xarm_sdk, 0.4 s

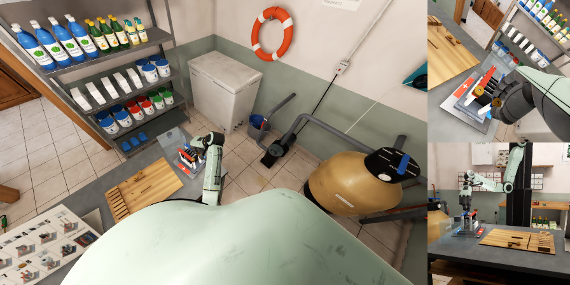R 497 -295 162, 0 -1 -100, 99 15 0, 26, tips 19 33 148, 31 79 150, 8 79 150, -13 49 79. Base. Camera 83 -48 940, 43 -39 -82, -67 -74 0
arm.set_servo_cartesian([496.6, -295.1, 162.1, -180.0, 0.7, 98.4])
arm.set_gripper_position(193)
arm.move_thumb(19.1, 33.4, 148.1)
arm.move_index(30.9, 78.7, 150.2)
arm.move_middle(8.0, 78.8, 149.8)
arm.move_ring(-13.2, 48.7, 79.3)
base.move(0.0, 0.0, 0.0)

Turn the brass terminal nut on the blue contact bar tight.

arm.set_servo_cartesian([496.3, -295.6, 161.9, -179.9, 0.1, 134.7])
arm.set_gripper_position(127)
arm.move_thumb(19.1, 36.4, 149.1)
arm.move_index(30.9, 72.5, 150.2)
arm.move_middle(8.0, 72.9, 149.8)
arm.move_ring(-13.3, 49.2, 78.6)
